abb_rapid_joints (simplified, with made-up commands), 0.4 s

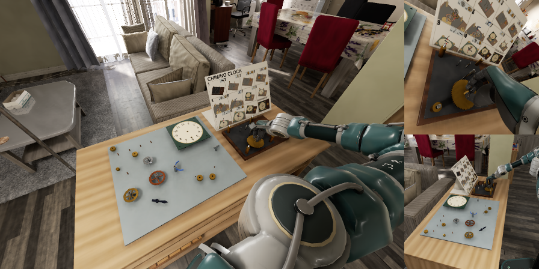R joints 88 122 -120 105 43 -32 63, 238 -632 66, 4 -1 -100, 65 -76 3, 4, tips 15 37 125, 24 56 126, 6 55 125, -11 43 56, -22 42 51. Torso joints 657. Base. Head -49 47. Camera 102 -66 648, 45 -51 -73, -75 -66 0
MoveAbsJ [88.4,122.5,-119.5,104.7,42.8,-31.6,62.9], v10, fine, tool0;
g_MoveTo 3.7;
Set_thumb [15.1,36.7,124.7];
Set_index [23.9,56.1,125.6];
Set_middle [6.4,54.7,124.9];
Set_ring [-10.5,42.8,56.4];
Set_little [-22.1,41.7,51.2];
Set_torso [656.7];
Set_base [0.0,0.0,0.0];
Set_head [-48.6,47.1];

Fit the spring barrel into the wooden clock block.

g_MoveTo 4.0;
Set_thumb [15.1,35.8,124.7];
Set_index [24.1,57.3,125.9];
Set_middle [6.5,55.9,125.1];
Set_ring [-10.7,43.0,56.3];
Set_little [-21.8,41.7,51.0];
Set_head [-48.5,47.1];
